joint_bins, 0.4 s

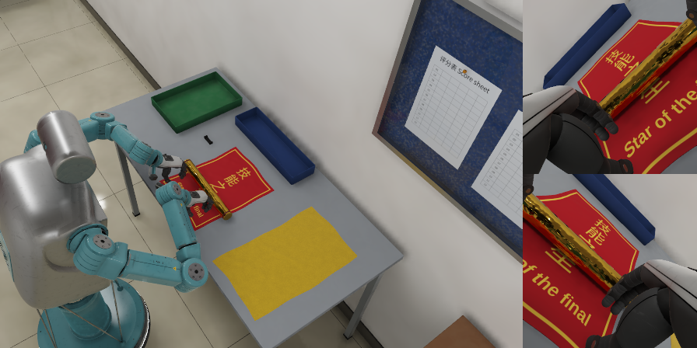R joints 66 28 -63 123 27 -102 69, 501 -90 829, 0 0 -100, 100 1 0, 40, tips 15 20 124, 21 74 125, 4 75 125. L joints 72 32 -70 124 31 -99 76, 500 95 828, 1 0 -100, -100 -1 -1, 37, tips 15 -22 124, 21 -73 125, 4 -75 125. Torso joints 192. Base. Camera 59 -1062 2324, 38 51 -77, 84 -55 5

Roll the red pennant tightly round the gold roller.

117 128 116 120 111 143 132 107 128 128 128 128 128 128 128 128 128 118 133 117 124 114 143 132 107 128 128 128 128 128 128 128 128 128 128 128 128 128
